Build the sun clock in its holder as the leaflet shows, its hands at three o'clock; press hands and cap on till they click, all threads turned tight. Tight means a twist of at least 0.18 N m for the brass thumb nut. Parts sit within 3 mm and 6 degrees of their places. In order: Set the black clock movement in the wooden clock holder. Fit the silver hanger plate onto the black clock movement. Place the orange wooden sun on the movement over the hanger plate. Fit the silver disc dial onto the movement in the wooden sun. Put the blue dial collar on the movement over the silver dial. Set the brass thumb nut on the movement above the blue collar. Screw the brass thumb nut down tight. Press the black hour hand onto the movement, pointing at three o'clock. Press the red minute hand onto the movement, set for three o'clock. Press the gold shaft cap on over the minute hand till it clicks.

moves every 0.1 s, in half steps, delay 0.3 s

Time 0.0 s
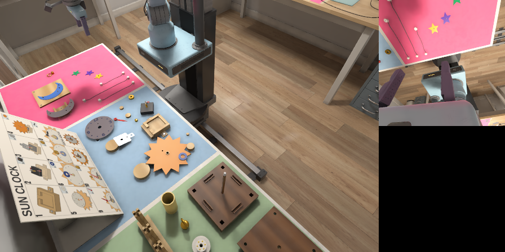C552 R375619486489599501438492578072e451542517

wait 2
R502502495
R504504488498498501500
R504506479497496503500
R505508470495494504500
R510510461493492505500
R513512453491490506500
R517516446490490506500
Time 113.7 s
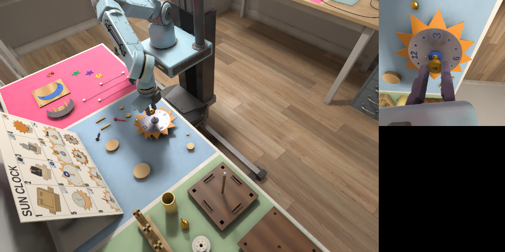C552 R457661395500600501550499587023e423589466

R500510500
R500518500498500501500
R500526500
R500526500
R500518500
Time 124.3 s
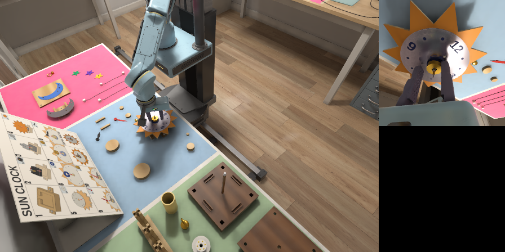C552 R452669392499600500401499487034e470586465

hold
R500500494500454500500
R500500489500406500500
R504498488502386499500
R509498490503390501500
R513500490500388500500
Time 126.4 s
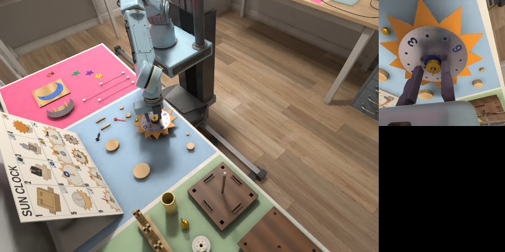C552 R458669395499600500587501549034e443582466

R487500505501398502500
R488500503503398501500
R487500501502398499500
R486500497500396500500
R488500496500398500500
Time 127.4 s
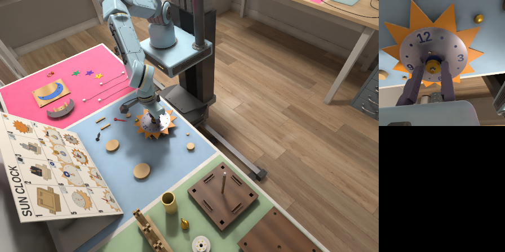C552 R452669395500600500422499562034e426587466

R503498497500500500484
R509498494500508500500
R511500500500544500500e528488500
R509502505500582500500e534480504
R510502504500598500500
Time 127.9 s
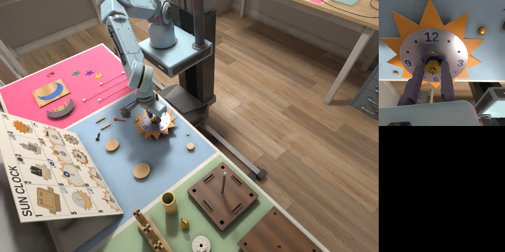C552 R453668395499600500424500565025e427588466

R510502504500602500500
R512502502498602501490
R511502500498604501500
R511502496498606501500
R510502494498608501500
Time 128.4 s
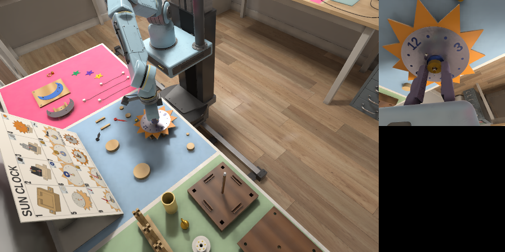C552 R456669396499600500506500600025e435583466

R508502493497606499500
R507502491497610499500
R504502490498610501500
R504502488498610501500
R502502488498610501500
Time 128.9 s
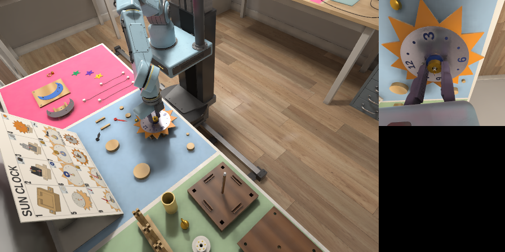C552 R458669394500600500589500546024e443582466

R497502488500610500500
R496502489500614500500
R494502490500614500500
R493502492498614501500
R491502493498612501500
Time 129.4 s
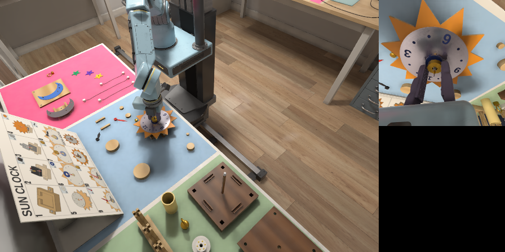C552 R458669391499600500585500447024e452583465

R490502496500610500500
R488504498499610498500
R488502503497612499500
R489504504498612501500
R490504506500612500500
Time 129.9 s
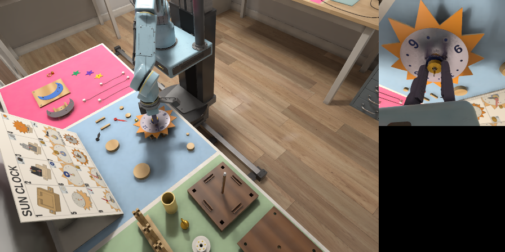C552 R455669390499600500496500400024e460585464

R490504508500612500500
R493504509500612500500
R496504510498610501500
R496504512498612501500
R499504513498614501500
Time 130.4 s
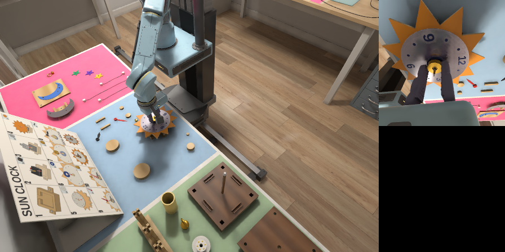C552 R453669391499600500411500454024e468586465

R500504511500592500510
R497504508500546500509
R495502504
hold
hold
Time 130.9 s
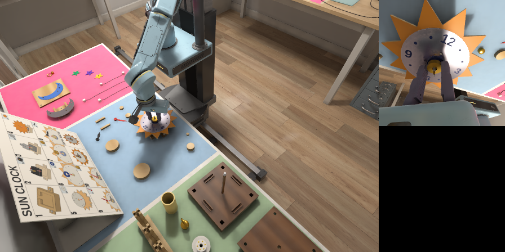C552 R452669394500600500403499525034e475588466

hold
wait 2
R500500494500454500500
R499500487500406500500
R500500485501390502500
R505500485503388501500
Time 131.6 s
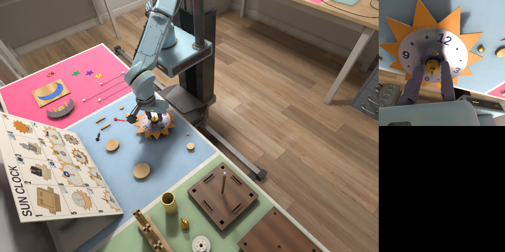C552 R452669393499600500401499512034e474587466

R507500486502386499500
R508500488502386499500
R511500491501388502500
R515500494501390502500
R514500498502388499500
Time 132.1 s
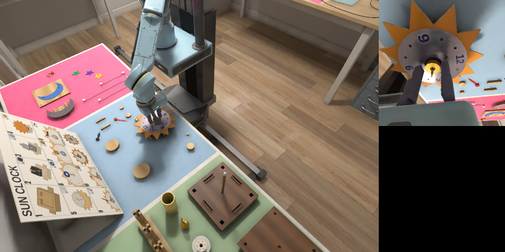C552 R453669390499600500441500420034e464586464

R513500501502388499500
R514500503502388499500
R516500507501390502500
R512502508501388502500
R509500511502388499500
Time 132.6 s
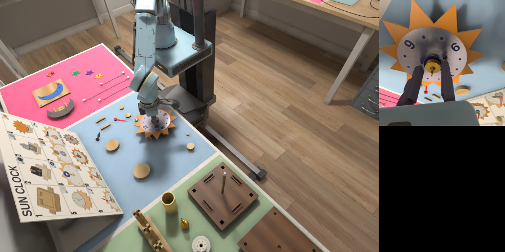C552 R457669389499600500550500413034e457585464

R505500513502390499500
R503500514501390502500
R502500514501388502500
R500500515502388499500
R495500515502388499500
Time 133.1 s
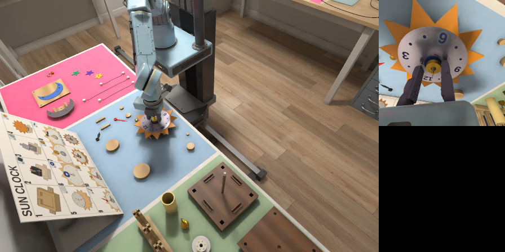C552 R459669392499600500600501490034e450583465

R492500512500388500500
R489500509500392500500
R488500507500392500500
R487500505503394501500
R486500503503394501500
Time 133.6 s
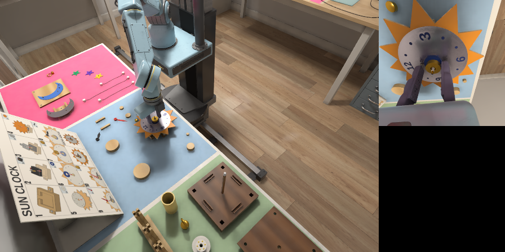C552 R458669396499600500558501582034e441581467

R487500501500396500500
R487500499500398500500
R490500497500426500500
R495500498502466499500
hold
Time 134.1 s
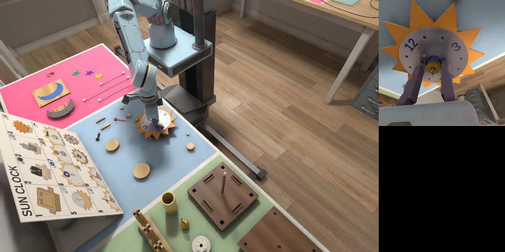C552 R454669396499600500463500593034e432583467

hold
R502502499500502500484
R503502497
R504502494498508501500
R507502497498544501500
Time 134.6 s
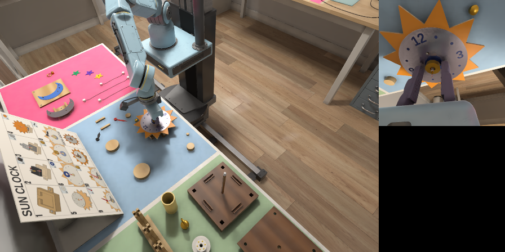C552 R454669396499600500450499587031e431584466

R511500500499582498500e514496498
R511500500499600498500
R510500498498604501490
R512502497498606501500
R511502496498608501500
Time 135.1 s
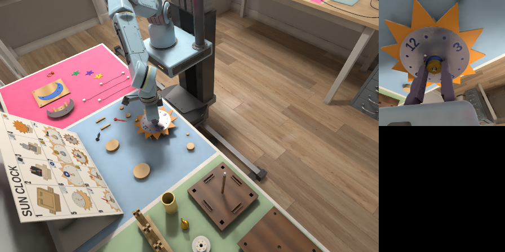C552 R456669396500600500508500600025e435584466

R508502493498608501500
R507502491498610501500
R504502490497610499500
R503502490497612499500
R500502489500614500500
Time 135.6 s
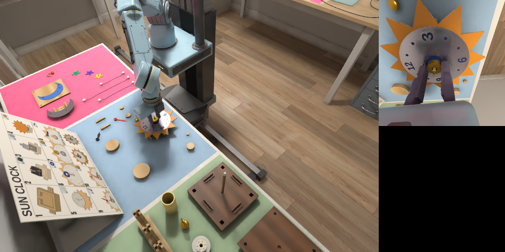C552 R458669394499600500584501554024e444582466

R498502490500614500500
R496502489500616500500
R494502491500616500500
R493502492500616500500
R491502495498616501500
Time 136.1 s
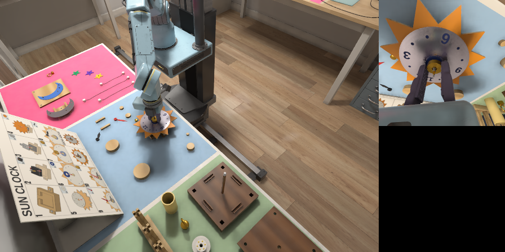C552 R458669391500600500588500452024e452583465

R490502497498616501500
R489502500500614500500
R490502502499614498500
R491502504499614498500
R491502506500614500500
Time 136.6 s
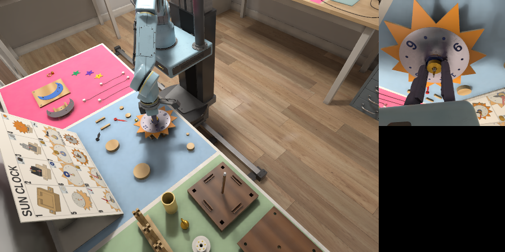C552 R455669390499600500498500400024e460585464

R492502507500616500500
R496502510498616501500
R498502512498616501500
R500502511498614501500
R502504510497614499500
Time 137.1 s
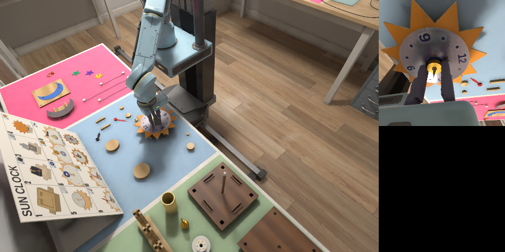C552 R453669391499600500411499455024e469586465

R501502508498592501510
R498502505500548500509
R495502504500514500500
hold
hold
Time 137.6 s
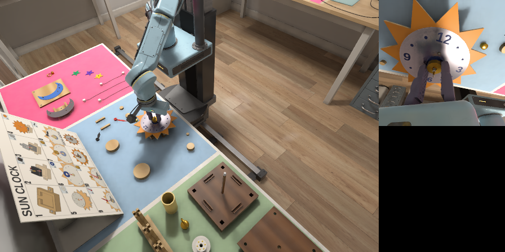C552 R452670394499600500407499538032e477588466

hold
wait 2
R498498494500452500500
R496498489501406502500
R496498484501388502500
R502498484502388499500
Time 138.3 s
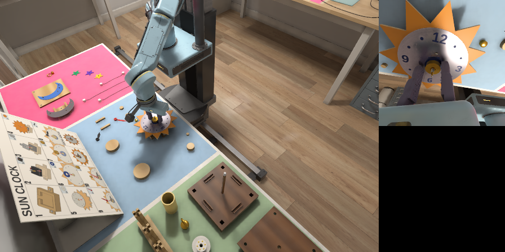C552 R452670394499600500406499535034e475588466

R507500484502388499500
R508500488502388499500
R511500491503388501500
R512500493501386502500
R515500494500388500500
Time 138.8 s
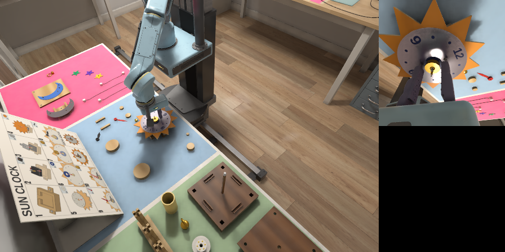C552 R452670390499600500423499436034e465586464

R514500497502388499500
R513500501503388501500
R515500505500388500500
R514500507500388500500
R511500511503390501500
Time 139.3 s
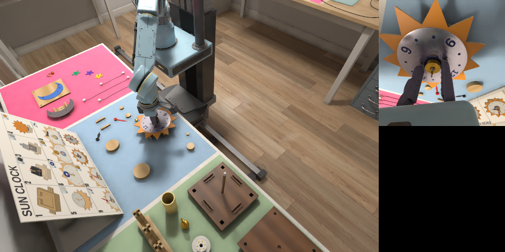C552 R456669389499600500517500402034e458586464

R509502511503390501500
R508500514502386499500
R502500514500386500500
R500500515500388500500
R497500514501388502500
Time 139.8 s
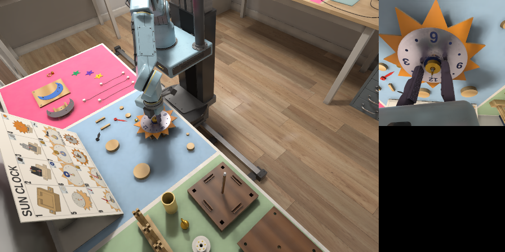C552 R459670392499600500597501477034e451583465

R494500513501388502500
R492500512502390499500
R489502511502392499500
R488502507500396500500
R487500505500394500500
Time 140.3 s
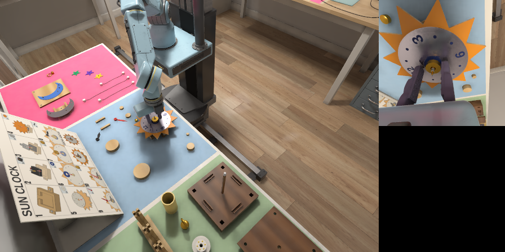C552 R458669395499600500575501566034e442582466

R486500502503394501500
R487500499501398502500
R490500497500424500500
R494500500500466500500
hold
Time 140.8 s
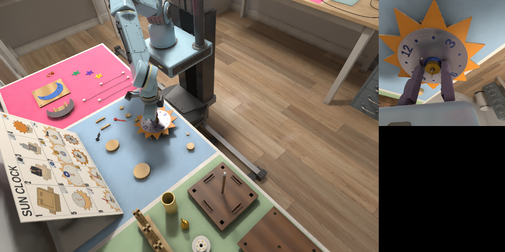C552 R455669396499600500476500597034e434583467

hold
R499500498502500499484
R502500495
R504500494500508500500
R507500495498546501500e522494500
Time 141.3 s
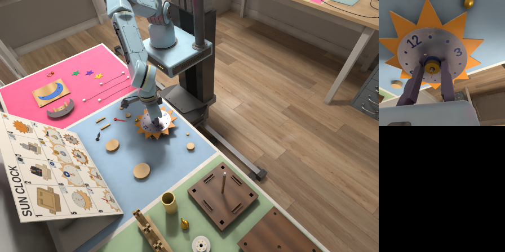C552 R454669396499600500461500592034e432584466

R510500498497584499500e533488502
R512500497497604499500
R512500497497606499491
R510500494498608501500
R510500492498610501500
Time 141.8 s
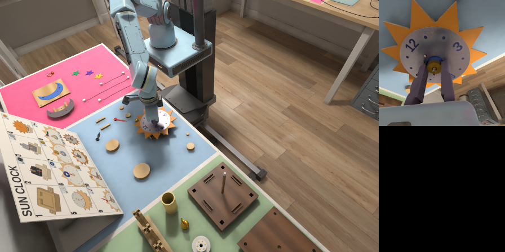C552 R455670396499600500503500600025e438583466

R507500491497612499500
R506500489497612499500
R504500488500614500500
R502500488500614500500
R498500490498610501500
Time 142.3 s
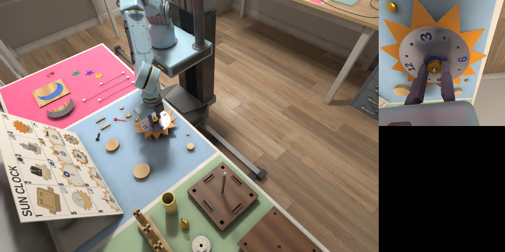C552 R458670394500600500587500550024e447582466

R496500489498612501500
R494500490498612501500
R492500490500612500500
R491500493500612500500
R490500496498610501500
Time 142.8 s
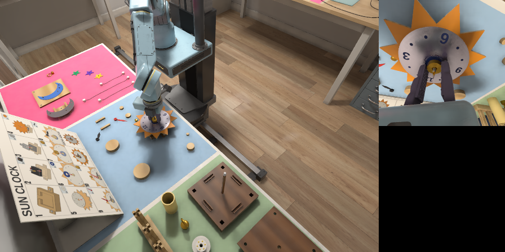C552 R458670391499600500580500441024e456584465

R488500498498612501500
R489500500500612500500
R490500502499610498500
R491500504497610499500
R492500507498612501500
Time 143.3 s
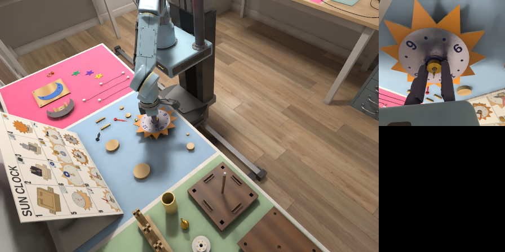C552 R455670390499600500498500400024e463586464

R494500507498608501500
R498502505500572500500
R499502503500530500500
R498500501500504500504
R500500500
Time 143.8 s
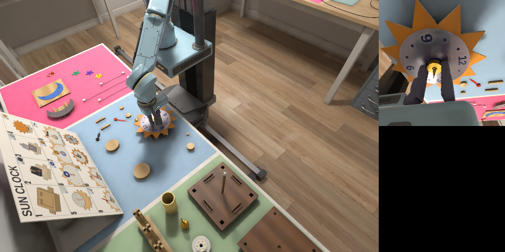C552 R453670391499600500415499448024e471588464

hold
hold
hold
R499500503500530500500
R498500505498558501500
R499500507498570501500
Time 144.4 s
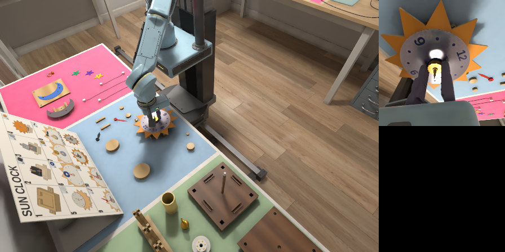C552 R453670391499600500412499453023e471588464

R501500508500566500500
R500500506499542498500
hold
hold
R498500501500502500510
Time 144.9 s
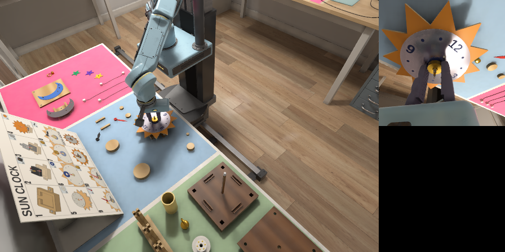C552 R452670393499600500400499502024e475589465

R496496500
R496482500
R496468500
R498462501
R498464501
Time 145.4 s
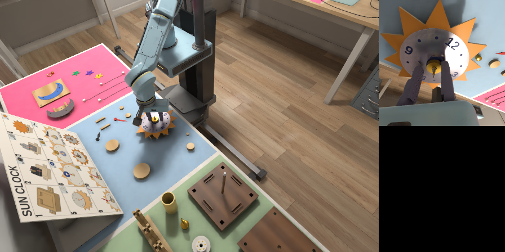C552 R452668393499600500400499504034e475588465

R498478501
R500492500500500500503
hold
R500500500
hold
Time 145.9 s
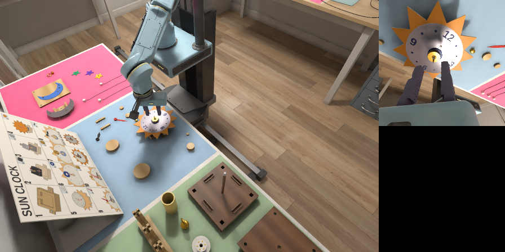C552 R451661393499600500400499504037e475585467

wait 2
R466492490490490496500
R432484480477482490500
R413484477471482488500
R419492476470482489497
R422500478470480490500
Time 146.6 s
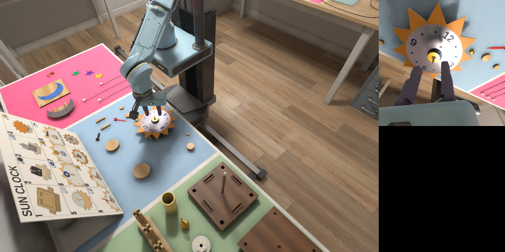C552 R447660391502600494400501499037e469582468

R416502480468480491500
R418506479468482491500
R418510479469482493500
R417514477467482494500
R420518478468482496500
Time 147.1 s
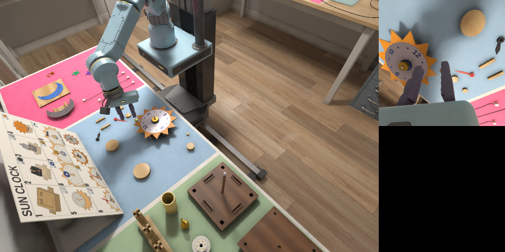C552 R425659385515594468402508480034e447578469

R419524481468484496500
R423532481468484496500
R430542483471486497500
R447546487478490498500
R471530492487496501500
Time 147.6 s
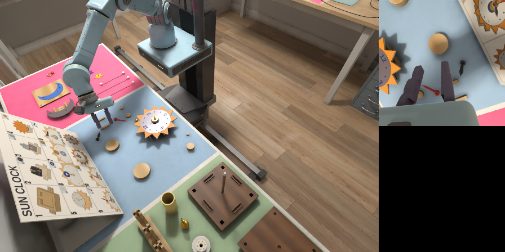C552 R403664379526580445407504462034e420585470

R490510497
hold
hold
R505516502499500498492
R510532504499502498489
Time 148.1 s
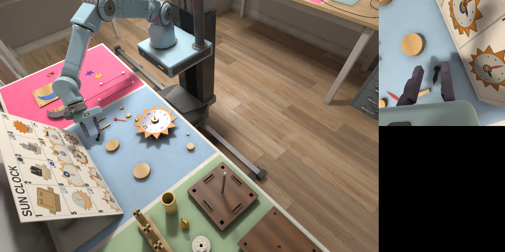C552 R393672377530571437410499457034e410592470

R508536503
R506526504
R503520503
R503516501
R503508501
